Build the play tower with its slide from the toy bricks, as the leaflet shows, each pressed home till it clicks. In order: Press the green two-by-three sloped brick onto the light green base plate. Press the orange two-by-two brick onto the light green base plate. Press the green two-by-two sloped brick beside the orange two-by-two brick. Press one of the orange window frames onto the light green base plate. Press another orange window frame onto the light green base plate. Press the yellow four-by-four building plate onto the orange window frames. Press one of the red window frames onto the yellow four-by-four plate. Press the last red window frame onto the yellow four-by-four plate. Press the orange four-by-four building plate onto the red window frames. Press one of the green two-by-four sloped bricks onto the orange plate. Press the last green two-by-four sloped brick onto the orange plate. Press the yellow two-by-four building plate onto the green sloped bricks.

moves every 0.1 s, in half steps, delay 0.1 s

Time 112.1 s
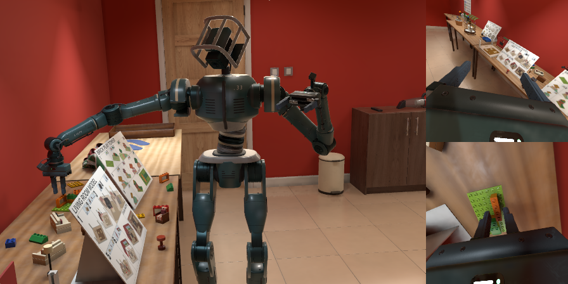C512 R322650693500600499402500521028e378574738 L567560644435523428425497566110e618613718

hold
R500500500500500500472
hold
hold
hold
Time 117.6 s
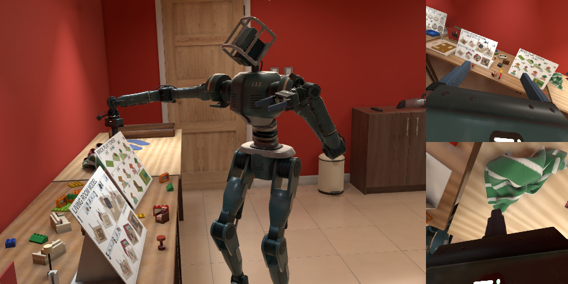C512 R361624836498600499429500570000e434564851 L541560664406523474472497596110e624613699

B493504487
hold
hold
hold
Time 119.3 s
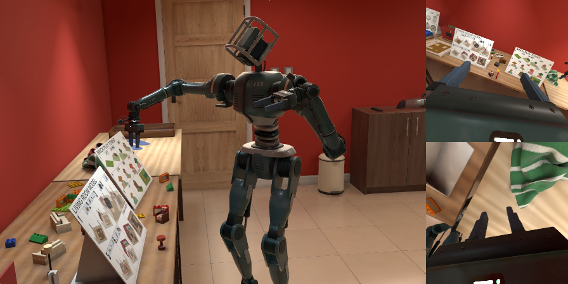C512 R387632817491599492424499565041e446556868 L540560665406523476475497597110e624613698

R574524428492492506500
R574524426492492506500
R575524424491492503500
R575524424491492503500
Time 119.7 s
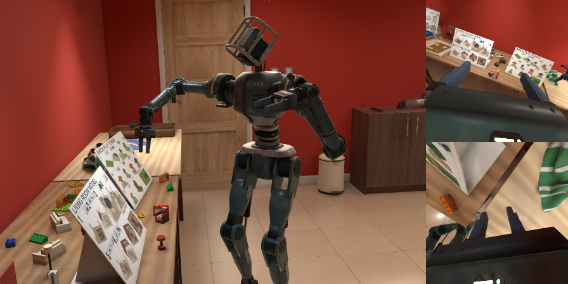C512 R402637802488598485421499561041e446557868 L540560665406523476475497597110e624613698

R572524426492492506500
R572524426492490506500
R569524431493492504500
R563524435493494504500
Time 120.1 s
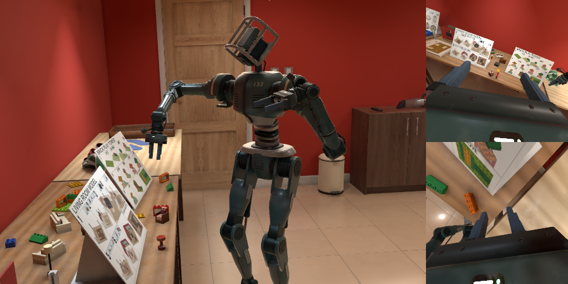C512 R415642788485597480417499556041e444560865 L540560665406523476475497597110e624613698

R555524443493494504500
R541524454493494502500
R524524469
R510522482
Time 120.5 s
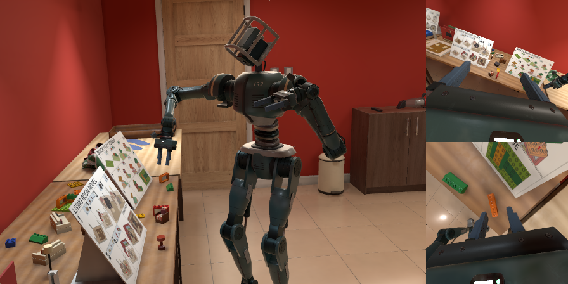C512 R427647776484595474415500553041e440567859 L540560665406523476475497597110e624613698

R502514492e495506490
Re497496497
R500498500499500502500
hold
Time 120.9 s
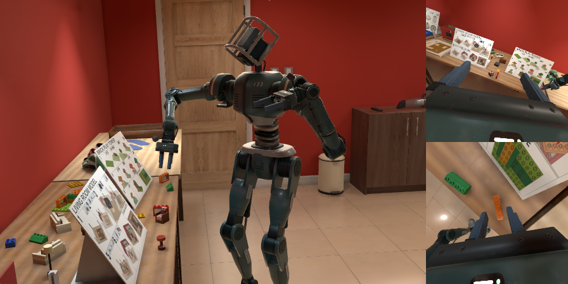C512 R428650774484595474415500553041e439569857 L540560665406523476475497597110e624613698

hold
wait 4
R498500499
hold
hold
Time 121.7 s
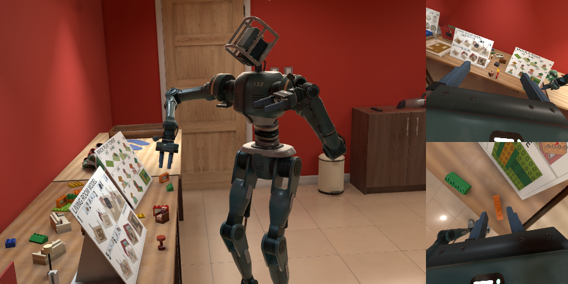C512 R428650774484595474415500552041e439569857 L540560665406523476475497597110e624613698

hold
R498514499
R496528499500502500500
R494540498500504500500
R493544494
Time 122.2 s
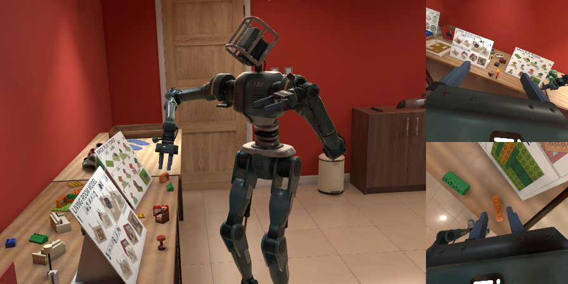C512 R427653774483595474415500553041e439571856 L540560665406523476475497597110e624613698

R494542492
R495536490
R496528493
R497520495
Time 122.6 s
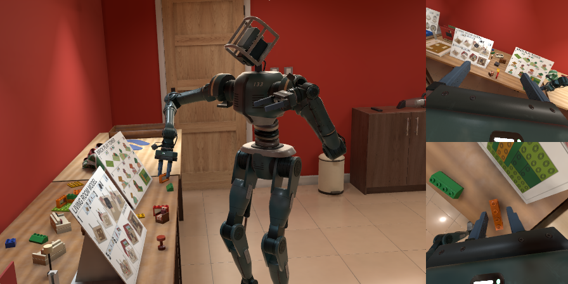C512 R426661772483595474416500554041e438575853 L540560665406523476475497597110e624613698

hold
hold
hold
R500500500500500500460
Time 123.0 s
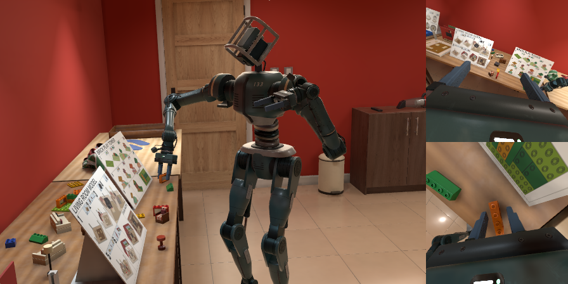C512 R425664772483595474416500554041e438577851 L540560665406523476475497597110e624613698

hold
hold
hold
hold
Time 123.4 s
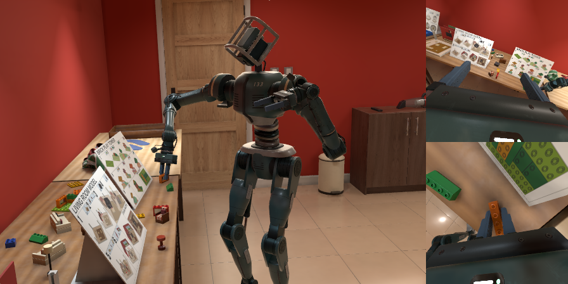C512 R425664772483595474416500554016e438577851 L540560665406523476475497597110e624613698

hold
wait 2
R500486500
R499468502
R495448503
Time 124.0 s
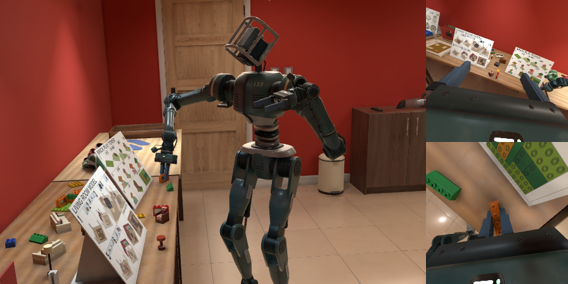C512 R426663772483595474416500554015e438577852 L540560665406523476475497597110e624613698

R494432505
R490416505
R488404507
R488398507
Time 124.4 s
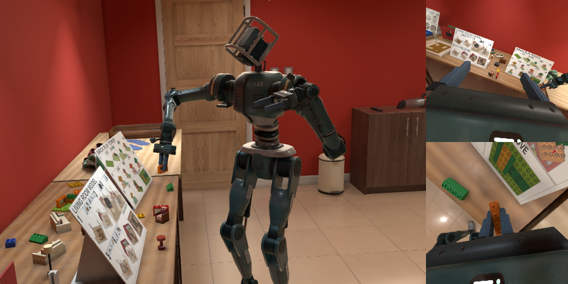C512 R424649773483595474416500554015e439570856 L540560665406523476475497597110e624613698

R488398507
R488402507
R488404507
R490416505
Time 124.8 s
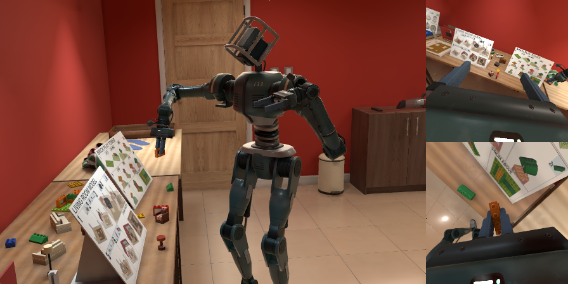C512 R422628774483595474416500554015e441563861 L540560665406523476475497597110e624613698

R490428505
R493446504
R495460503
R498478501
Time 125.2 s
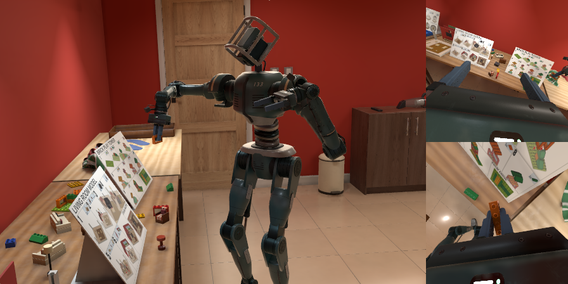C512 R421612775483595474416500554015e442560863 L540560665406523476475497597110e624613698

R498492499
hold
hold
B501499501
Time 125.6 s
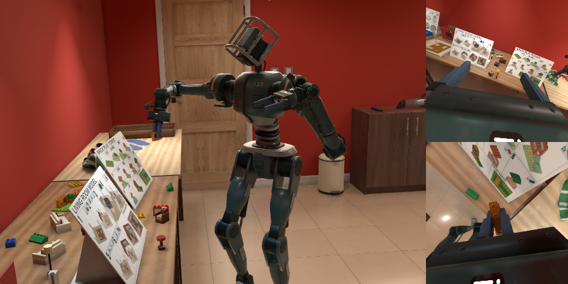C512 R420609775483595474416500554015e442559863 L540560665406523476475497597110e624613698

B503495511
B508487527
B514479544
B519474556
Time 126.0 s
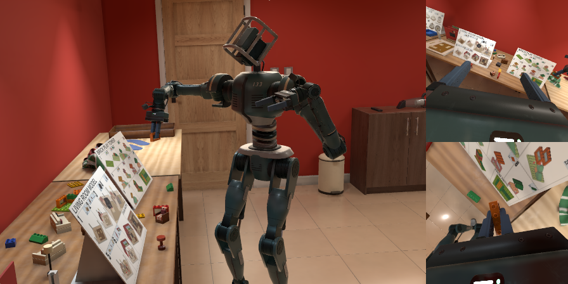C512 R416609767485595473412500548015e432559855 L544560665407522470468497595110e625613703

B520473560
B518475554
B513481541
B507490523
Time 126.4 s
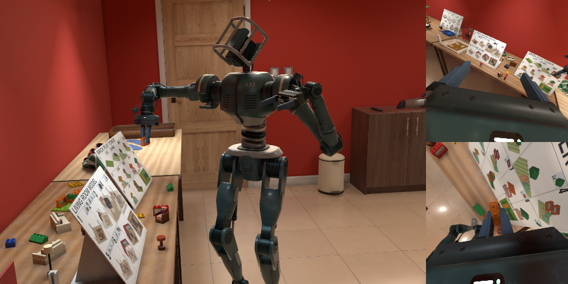C512 R409610747489595471406500535015e414560839 L549560665413523457455497589110e625613713

hold
B500500501
B500499502
B501498504
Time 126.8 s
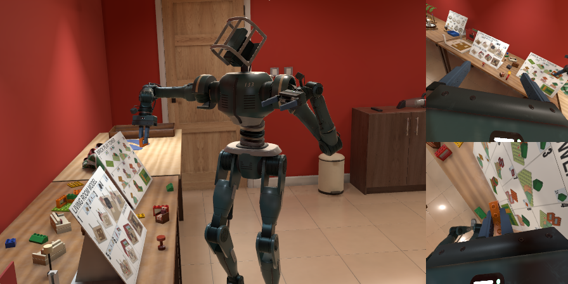C512 R409609744490595470405500533015e409560834 L551560665414522454453497588110e625613717

B502497506
B503496508
B503495510
B503495511
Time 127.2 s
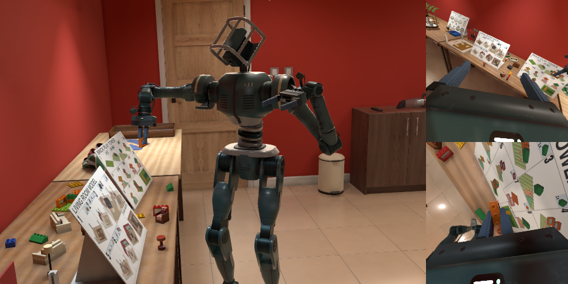C512 R408609741491595470405500530015e406560831 L552560665415523452451497587110e625613718

B504494512
B504494513
B505493514
B505493515
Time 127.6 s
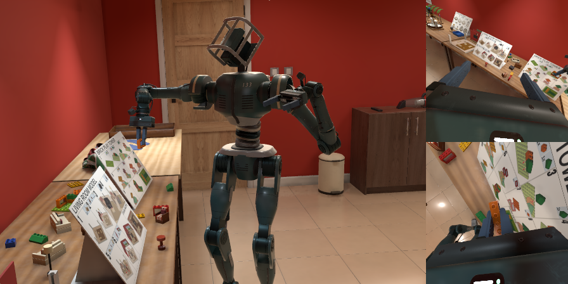C512 R407609736492595470404500527015e403560827 L553560665417523450448497585110e624613721

B505492516
B505492517
B505492518
B505492518
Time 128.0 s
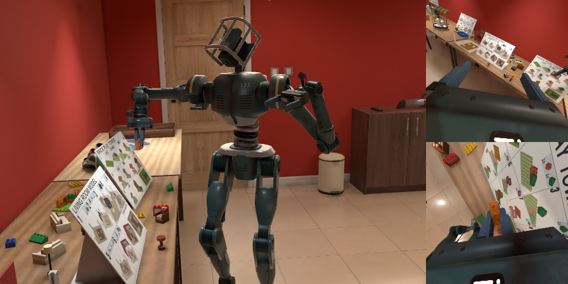C512 R406609729493595470402500522015e396560818 L556560666419523445443497582110e624613725

B505492518
B506491518
B506491518
B506491518
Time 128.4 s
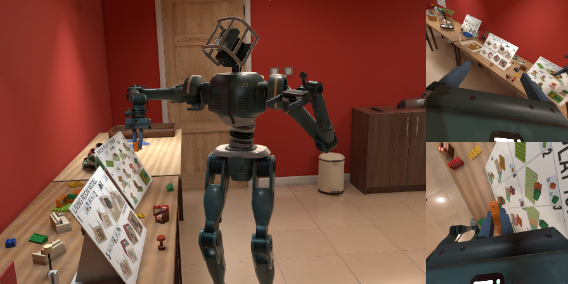C512 R405609722495595469402500518015e392560812 L558560666422522442440497580110e623613728

B506492518
B506492518
B505492518
B505492517
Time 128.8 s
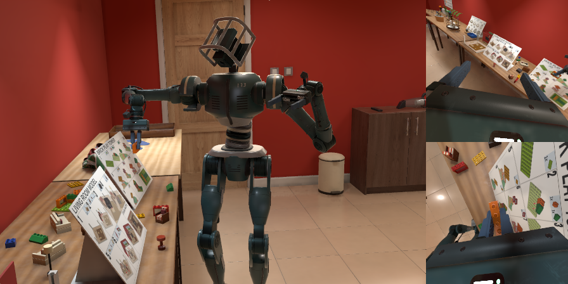C512 R405609714496595469401500512015e387560804 L560560667425523438435497576110e622613732

B505492516
B505493515
B504494514
B504494513
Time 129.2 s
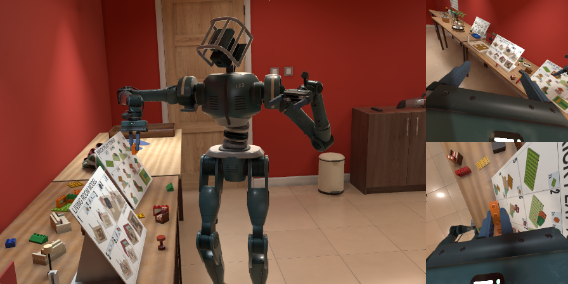C512 R404609707498595469400500507015e382560795 L562560667428523434432497573110e621613737

B503494511
B503495510
B502496509
B502497508
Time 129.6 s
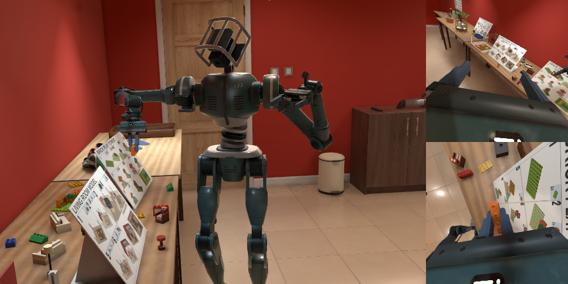C512 R404609704499595469400500505015e380560791 L563560668430523432430497571110e620613738

B502497506
B502498504
hold
hold
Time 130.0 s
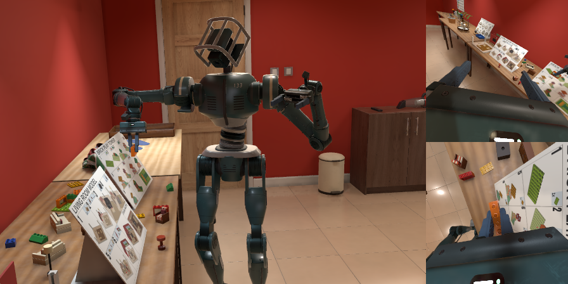C512 R405610701499595469400500503015e378560787 L564560668431523431429497570110e619613740

hold
hold
hold
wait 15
B504501499
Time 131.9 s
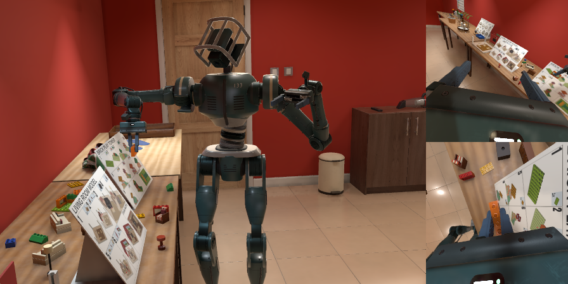C512 R405609701499595469400500503015e379560788 L564560668431523431429497570110e619613740

B516504498
B528507497
B533508496
B525506497
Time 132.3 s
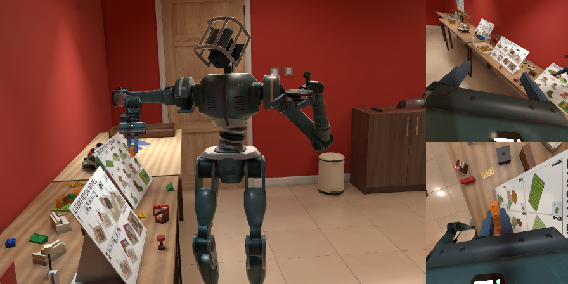C512 R405610692499595469400500504015e379559779 L564560658431523431429497570110e620613729

B514502498
B514498498
B523495497
B530494497
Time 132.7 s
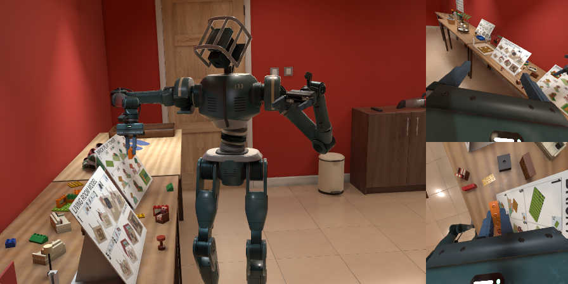C512 R404609688499595468400500504015e379560775 L563560653430522432430497571110e619613724

B526495498
hold
hold
hold
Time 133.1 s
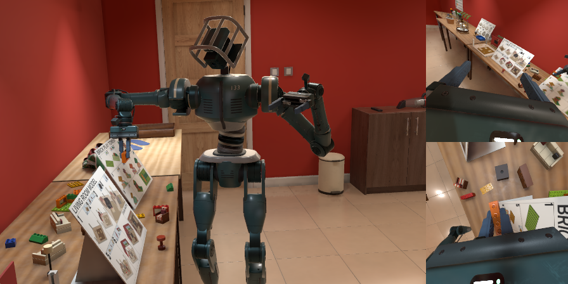C512 R400610679499595469400500505015e375560766 L558560643430523432430497571110e615613714

hold
hold
hold
hold
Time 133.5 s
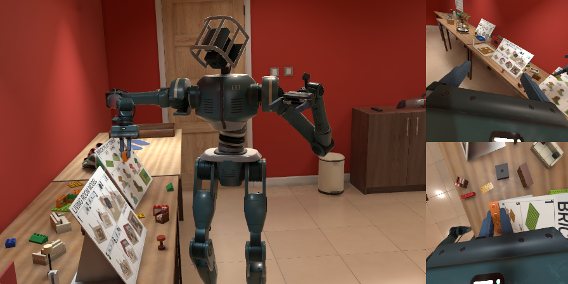C512 R400609680499595469400500505015e376560767 L559560644430523432430497571110e616613715

R489490497500496500500
R476478492501490501500
R462462489501486501500
R451450486501484501500
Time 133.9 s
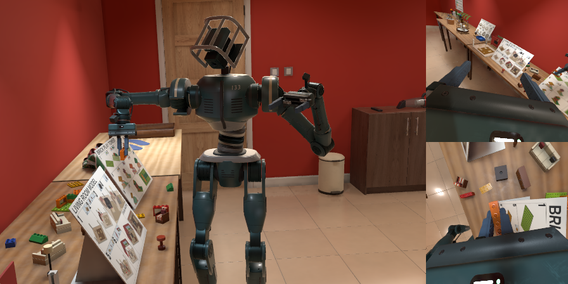C512 R397606679500595469400500500015e375559767 L559560644430523432430497571110e616613715

R437438486
R425432488497496500500
R415436495494500500500
R409450506493500498500
